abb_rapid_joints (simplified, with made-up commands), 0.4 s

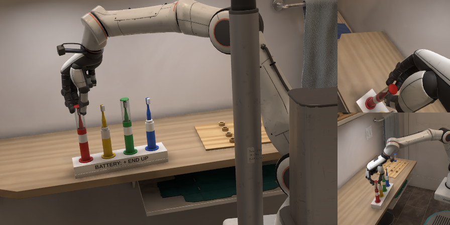R joints -54 21 74 -28 58 9, 495 569 216, -2 3 -100, 82 57 0, 19, tips 21 45 176, 35 86 178, 8 85 177, -14 61 80, -32 59 72. Torso joints 406. Camera -913 320 639, 95 -2 -31, -4 -100 -8
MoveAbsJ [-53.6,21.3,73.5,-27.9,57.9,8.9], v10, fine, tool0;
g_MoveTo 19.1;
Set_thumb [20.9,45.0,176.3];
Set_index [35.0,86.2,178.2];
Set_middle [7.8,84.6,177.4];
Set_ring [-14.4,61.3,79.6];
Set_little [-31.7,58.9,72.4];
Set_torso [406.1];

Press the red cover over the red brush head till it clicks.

MoveAbsJ [-53.5,21.4,72.8,-27.9,58.9,8.2], v10, fine, tool0;
g_MoveTo 26.6;
Set_thumb [20.8,40.4,176.2];
Set_index [34.6,92.4,178.2];
Set_middle [7.8,90.5,177.2];
Set_ring [-14.5,60.0,81.6];
Set_little [-31.0,57.9,74.3];
